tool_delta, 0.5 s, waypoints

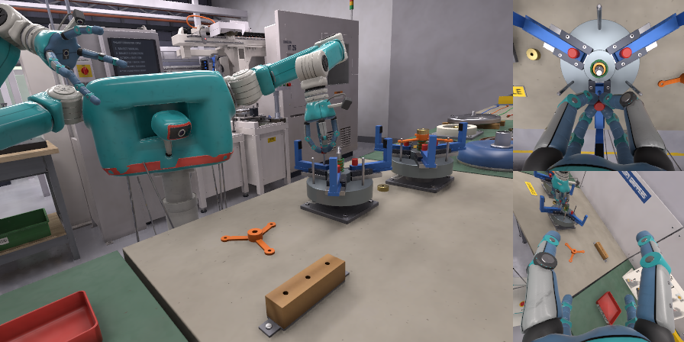R -321 -70 622, 86 46 -23, -33 15 -93, 126, tips 0 -73 123, 72 0 123, 0 72 123, -72 0 123. L 170 169 768, 10 99 -10, -9 -9 -99, 8, tips 0 11 122, 9 0 122, 0 -11 122, -13 0 122. Base. Camera 330, -2 27 96, 100 9 0

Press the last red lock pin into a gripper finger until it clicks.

L498497526500500500492t499480486i472500478m496530476r532500474
